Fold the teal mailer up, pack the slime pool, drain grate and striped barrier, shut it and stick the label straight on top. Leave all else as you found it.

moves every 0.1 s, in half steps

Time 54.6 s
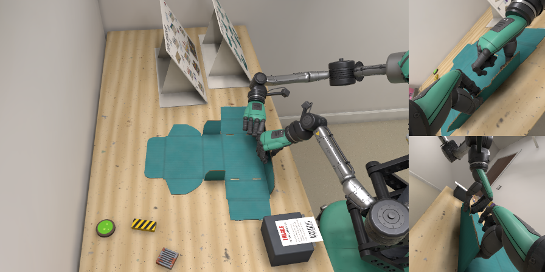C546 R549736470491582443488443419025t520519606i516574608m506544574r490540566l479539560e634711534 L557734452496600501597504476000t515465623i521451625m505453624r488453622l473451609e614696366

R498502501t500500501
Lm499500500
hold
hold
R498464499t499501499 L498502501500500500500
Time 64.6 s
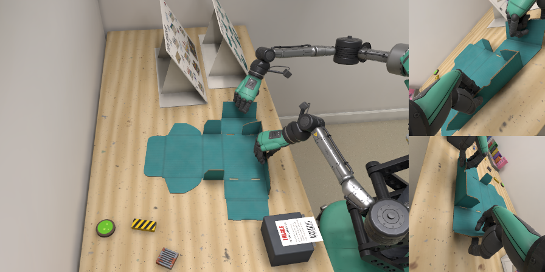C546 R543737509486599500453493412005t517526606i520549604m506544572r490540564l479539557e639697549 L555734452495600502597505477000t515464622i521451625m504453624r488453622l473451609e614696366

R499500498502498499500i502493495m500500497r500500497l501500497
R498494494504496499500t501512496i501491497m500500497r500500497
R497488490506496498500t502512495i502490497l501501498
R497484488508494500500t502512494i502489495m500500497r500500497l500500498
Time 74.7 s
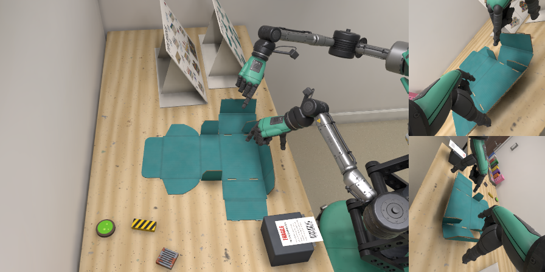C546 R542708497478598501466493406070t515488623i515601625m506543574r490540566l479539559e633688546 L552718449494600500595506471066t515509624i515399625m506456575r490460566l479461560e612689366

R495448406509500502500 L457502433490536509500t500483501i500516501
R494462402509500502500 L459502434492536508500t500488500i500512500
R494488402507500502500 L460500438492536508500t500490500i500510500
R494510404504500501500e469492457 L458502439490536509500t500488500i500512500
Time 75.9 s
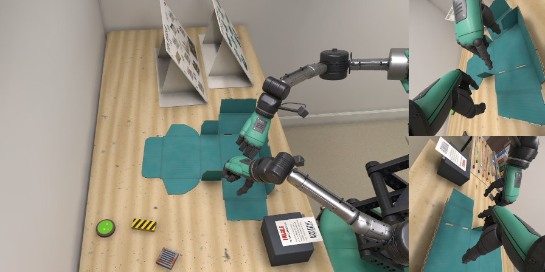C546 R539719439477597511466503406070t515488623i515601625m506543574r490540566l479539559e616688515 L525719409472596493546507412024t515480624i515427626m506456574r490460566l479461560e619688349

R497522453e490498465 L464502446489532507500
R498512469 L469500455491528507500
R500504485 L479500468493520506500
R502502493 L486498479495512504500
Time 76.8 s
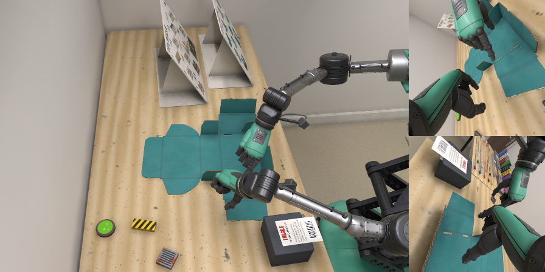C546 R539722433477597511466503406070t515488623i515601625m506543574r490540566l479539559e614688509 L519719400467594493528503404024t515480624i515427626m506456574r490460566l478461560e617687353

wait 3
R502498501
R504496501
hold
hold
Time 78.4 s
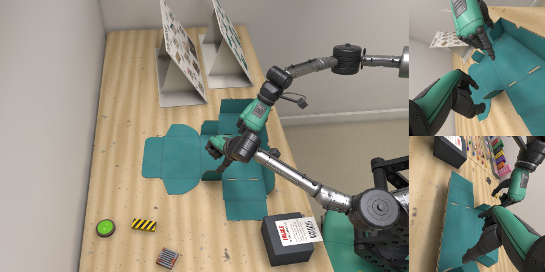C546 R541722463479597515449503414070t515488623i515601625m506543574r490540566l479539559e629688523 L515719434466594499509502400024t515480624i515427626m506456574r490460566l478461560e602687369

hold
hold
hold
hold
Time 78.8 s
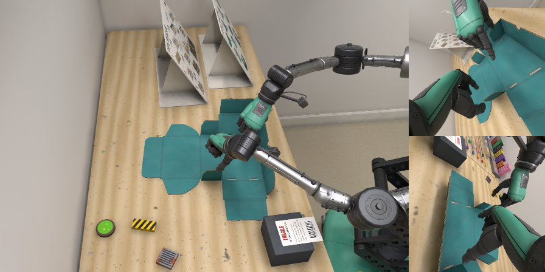C546 R541722463480597516449503414070t515488623i515601625m506543574r490540566l479539559e630688523 L515719434466594499509503400024t515480624i515427626m506456574r490460566l478461560e602687369

R499500503 L500500504
R499500503 L499500507500502500500
hold
hold
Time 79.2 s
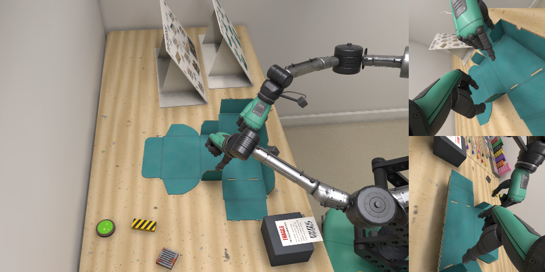C546 R541722463480597516449503414070t515488623i515601625m506543574r490540566l479539559e630688523 L515720435466594500508503400024t515480624i515427626m506456574r490460566l478461560e602687370

hold
hold
hold
R496526502500498500500 L496516497t500495500i500506500
R494552501500496500500 L494536496
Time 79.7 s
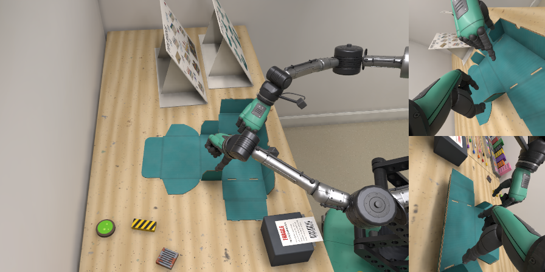C546 R541725463479597515449503414070t515488623i515601625m506543574r490540566l479539559e630689523 L514722434466594500508503400020t515478624i515430626m506456574r490460566l478461560e602687371

R493566499502496499500 L492548497500498500500t500495500i500506500
R493562499 L492544497t500496500i500506500
R494556501501496502500 L491544496501498502500t500496500i500506500
R496550500 L493540495t500496500i500506500
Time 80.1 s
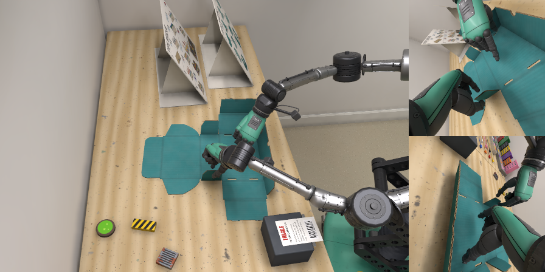C546 R539738464479596516451504413070t515488623i515601625m506543574r490540566l479539559e631695521 L512731434465594500509503400011t515473624i516437626m506456574r490460566l478461560e602691372

R497538499 L496526497t500496500i500507500
R500528500 Lt500496500i501507500
R500522500 Lt500496500i501507500
R502520499 Lt500495500i501507499
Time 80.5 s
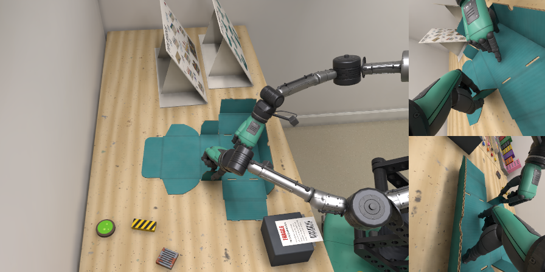C546 R539743463478596515452503413069t515488623i514601625m506543574r490540566l479539559e631697519 L512734434465594500510503401003t515468624i516445626m506456574r490460566l478461560e602692373

Ri500505498 Lt500495500
R501516502i501507498 Lt499495500
R498514501503500496500i503507498 Lt500495500
Ri503507498 Lt500496499i500504499
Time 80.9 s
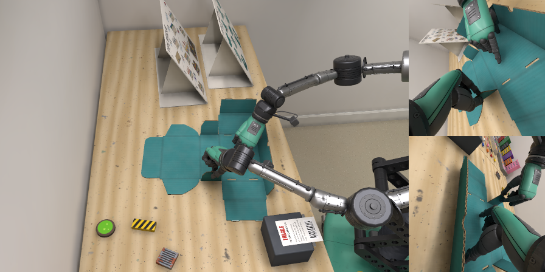C546 R539744464477596514452501413072t515488623i513606623m506543574r490540566l479539559e632698520 L512733434465594500510503401000t515464625i517448625m506456574r490460566l478461560e602692373

Ri504504499 Lt502489496i502512496m500500497r500500497l501500498
Lt503483493i504519492l501500497
Ri504502500 Lt503482493i504519491m500500497r500500497
Ri504500500 Lt503481492i504520491m500500497r500500497l501500497
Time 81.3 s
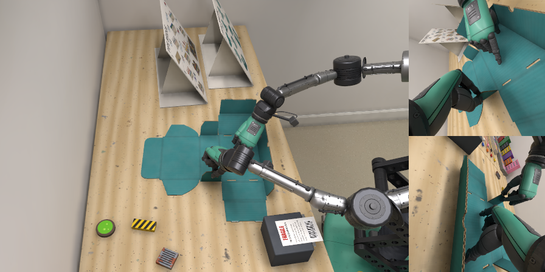C546 R539744463477596514452501413073t515488623i514609622m506543574r490540566l479539559e632698520 L512733434465594500510503401000t515463624i517450625m506456571r490460563l479461557e602692373

Ri504500501 L498500501m500500497r500500497
R502518499i504499501 L497500508m500500497r500500497l500500498
R501524502i505499501 L501498515m500500497r500500497l500500498
R501526502 L512492512501500506500
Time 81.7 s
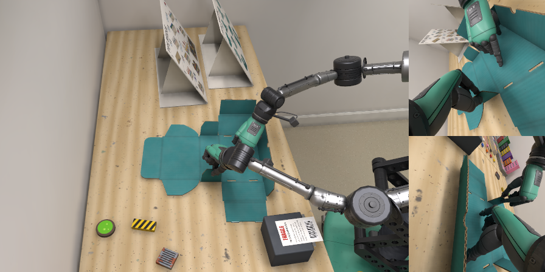C546 R539744463477596513452500413074t515488623i514609622m506543574r490540566l479539559e632699520 L512733436465594500510503401000t515462624i517450625m506456567r490460559l479461554e602692374

Ri505496502 L525488505500500513500t503481493m500500497r500499497l500499498
L535486498500500518500
Ri505495502 L540488500500500518500m500500497l500499498e525504434
Ri505495502 L544492503502500517500
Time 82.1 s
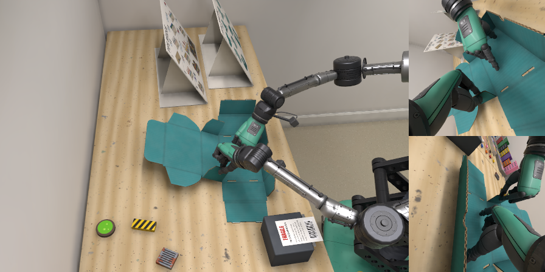C546 R538744463476596512452499412074t515487623i515609622m506543574r490540566l479539559e632699520 L519731435453588499510504401000t514462624i517450625m506456564r491459557l479460552e606694362

Ri505494503 L545496505502502517500m500499498r499499499l500499499
Ri504493503 L544502503500502518500
Rt500501500i504492503 L542506504500500518500
Ri503492503 L542512504502500517500t505481493r500498499
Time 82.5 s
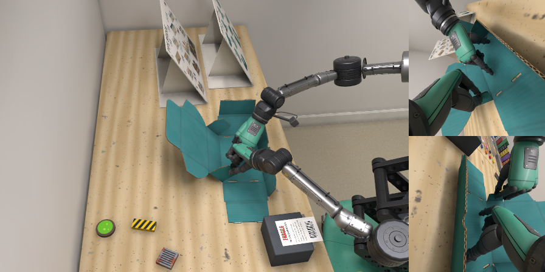C546 R538744463476596512452499412074t515487623i516608623m506543574r490540566l479539559e632699520 L527732436442581499509505401000t514462624i517450625m506455562r490459556l478459551e612696352

Rt501502501i503492503 L540518505502502517500
Ri503491503 L538524504501502515500
L533528504500502513500
Ri503490504 L521524503499500507500
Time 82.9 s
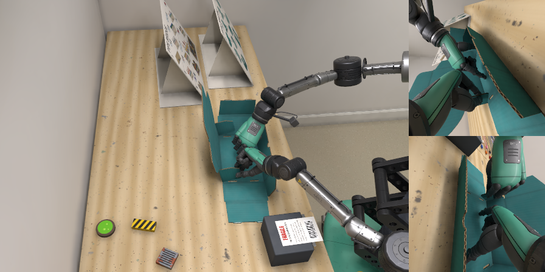C546 R538744463476596512452499412074t515487623i516608623m506543574r490540566l479539559e632699520 L533737436433574500508506401000t514462624i517450625m506455562r490457556l478459551e617699346

Ri502490504 L511520504
Rt501502501i502489504 L504514503
Ri502489504 L501512502
Ri502489504 L500510500
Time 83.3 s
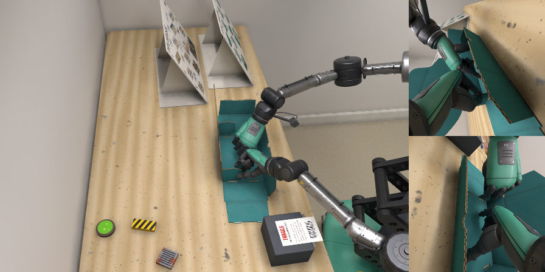C546 R539744462476596512452499412073t515487623i515607623m506543574r490540566l479539559e632699520 L534738436432574499508507401000t514462624i517450625m506455562r490457556l478459551e618700346

hold
Rt501502501i503489504
Ri503488504
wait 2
R501488506506502495500t501507501i501491503 Lt506481492
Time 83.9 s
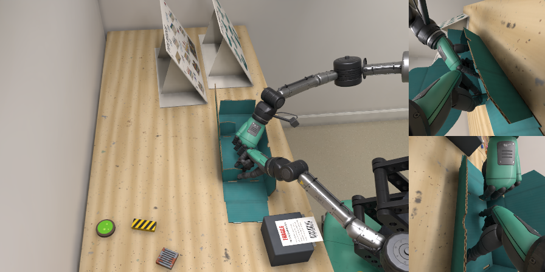C546 R539744462476596512452499412072t515488623i515607623m506543574r490540566l479539559e632699520 L534738436432574499508507401000t514462624i517450625m506455562r490457556l478459551e618700346

R500452504t500512501i500488502e492468506
R496422502504500498500t500512501i500489501e490456507
R499406498499500503500t499512500i499492499
R501404502496500504500t500506500i500493499
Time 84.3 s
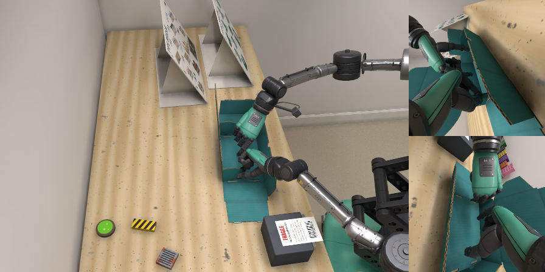C546 R539731463476596513452500412051t515502624i515591626m506543574r490540566l479539559e630693522 L534738436432574499508507401000t515462624i517450625m506455562r490457556l478459551e618700346

R500404509492502506500t500505500i500496500
R500402522483504511500t500507500i500494500
R500404536475506517500t501521499i501482499m500500498r500500497l500500498 L500508500
R501416551471508519500t500503500i500496500m500501500r500500499l500499500
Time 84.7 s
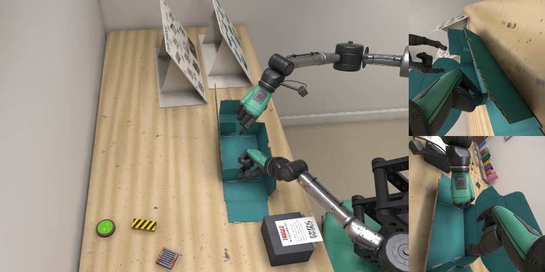C546 R538710467469595503450486414034t515513624i515581625m506543574r490540566l479539559e633689529 L534738436432574500508507401000t515462624i517450625m506455562r490457556l478459551e618700346

R499434565470510520500t500494500i500505500m500500501r500500501l500500501e540510563
R499460574468510521500
R498480581469508522500r500500501
R499498588470508520500
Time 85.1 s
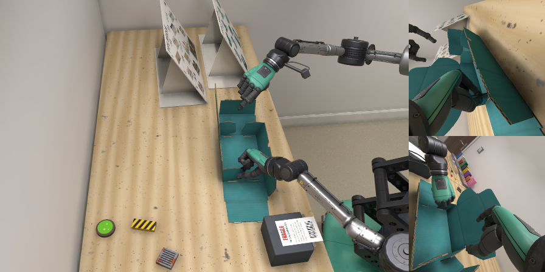C546 R538699481454588485449460424042t515508624i515585625m506543574r490540566l479539560e642694541 L534738436432574499508507401000t515462624i517450625m506455562r490457556l478459551e618699346

R496504591470508520500
R496512587468508521500 Lt506482493i504519491
R497522580469508522500
R499544570469508522500
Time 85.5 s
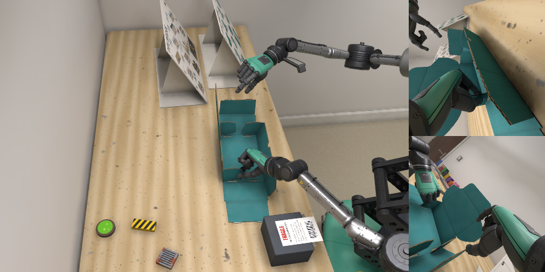C546 R537701499440575470452437438042t515507624i515586625m506543575r490540566l479539560e653704547 L534738436432574499508507401000t515462624i517450625m506455562r490457556l478459551e618699346

R499564561470508521500
R499576547471506519500
R498572532477506516500
R498556519484504512500
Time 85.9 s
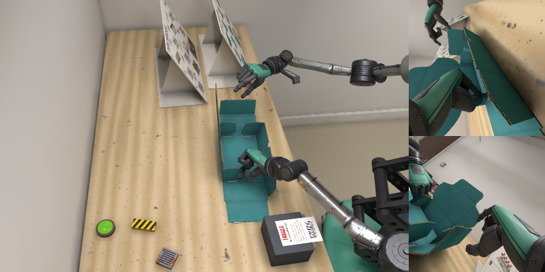C546 R536714510430559461459421455042t515507624i515586625m506543575r490540566l479539560e660719541 L534738436433574499508507401000t515462624i517450625m506455562r490457556l478459551e618699346

R498536510490504507500
R500520504496502504500
hold
R500502500500500500500
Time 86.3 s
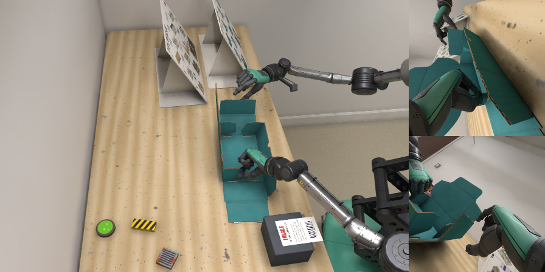C546 R536720512426554459461417460042t515507624i515586625m506543575r490540566l479539560e661724537 L534738436432574499508507401000t515462624i517450625m506455562r490457556l478459551e618699346

hold
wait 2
R501518484500498500500
R503534465500492500500
R505530451503484501500
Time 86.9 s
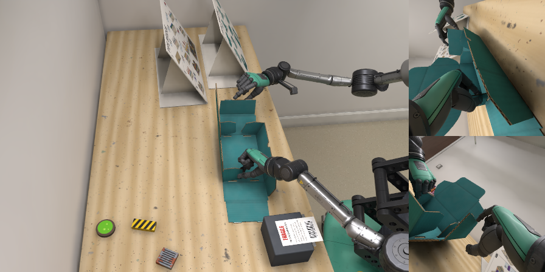C546 R536723508428554458462417459043t515507624i515586625m506543575r490540566l479539560e661725535 L534738436432574499508506401000t515462624i517450625m506455562r490457556l478459551e618700346

R505512446507478501500e479494490
R503504443506474499500i500499500e475486495
R504504445506474499500
R504502449506476499500
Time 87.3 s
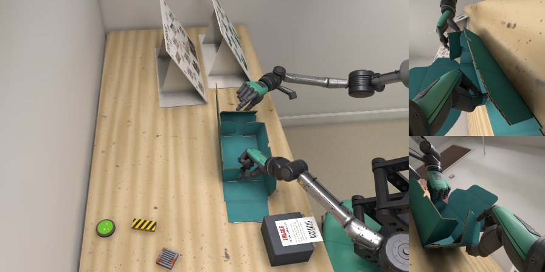C546 R537725496435556448470419450044t515506624i515588625m506543575r490540566l479539560e656724533 L534738436432574499508507401000t515462624i517450625m506455562r490457556l478459551e618700346

R505500451506478499500t500501500i500498500
R503500452506480499500i500497500
R502500454504480500500
R502500472t501502500 Lt507482493
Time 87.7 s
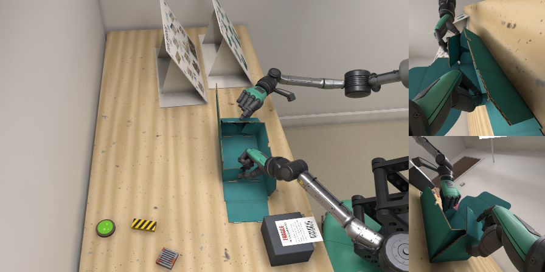C546 R538725486444558442478421442043t514506624i515586625m506543575r490540566l479539560e651721530 L534738436432574499508506401000t515462624i517450625m506455562r490457556l478459551e618700346

R501502488500494500500
Rt502502500i500501500
R499500498500500500500
Rt503502500
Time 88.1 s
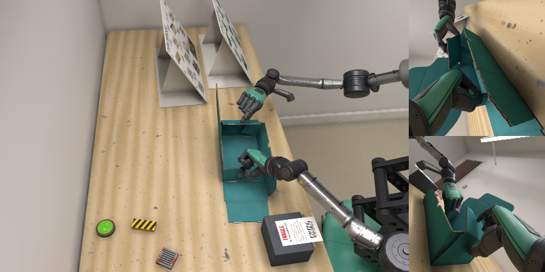C546 R539725485445559441480421442043t514507624i515586625m506543575r490540566l479539560e650721529 L534738437432574499508506401000t516462624i517450625m506455562r490457556l478459551e618700346

hold
R499500498501500497500t503499500i500503500
R503498501509504491500t502493500i500508500
R505498502520506481500t503485500i501514500
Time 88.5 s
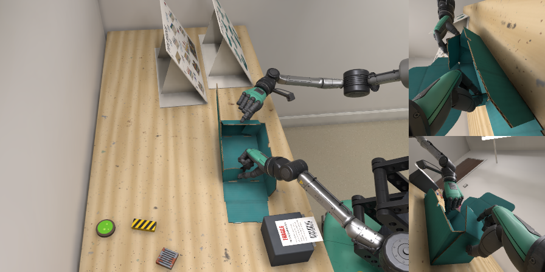C546 R539725485446562443477424440047t515505624i515590625m506543575r490540566l479539560e650720530 L534738436433574499508506401000t516462624i517450625m506455562r490457556l478459551e618700346

R506498504524508477500t502483499i501512500
R507498505524510477500t499490500i501511498
R513500505518518478500i501507498e513470545
R521500501513524478500i500505498
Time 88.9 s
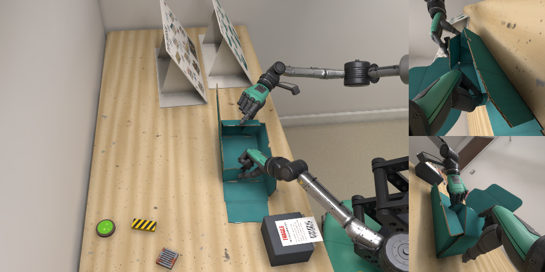C546 R541725486454578458461439431070t516489623i516605624m506543575r490540566l479539560e651714538 L534738436433574499508507401000t516462624i517450625m506455562r490457556l478459551e618700346

R524502499510528479500
R525502496508528480500i500501499
R525502496507528479500i501500500
R523500497507528479500
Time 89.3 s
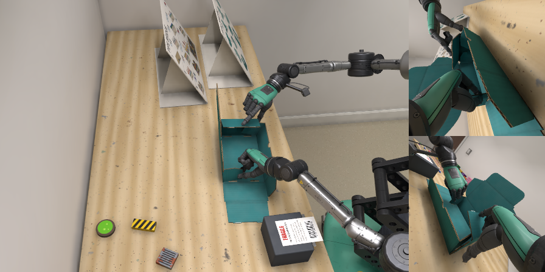C546 R546726486459587471440451437069t515490623i515605624m506543575r490540566l479539560e656709547 L534738436433574499508506401000t516462624i517450625m506455562r490457556l478459551e618700346

R520500495504530480500i500501500
R518500491501532484500i500500499
R515500490500534487500i500499500
R514500488499534489500
